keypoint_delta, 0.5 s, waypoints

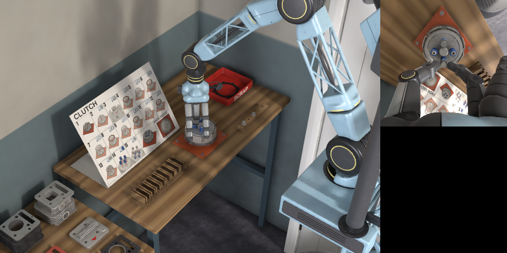R 28 1367 1669, 0 100 0, 10 0 -99, 15, tips 0 -20 176, 30 125 157, 0 18 178, -30 125 157. Base. Camera 1486, 1 65 76, 100 -1 0

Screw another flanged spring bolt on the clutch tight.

R500507501492499493507499506t500500500i500500500m500500500r500500500 B500500500
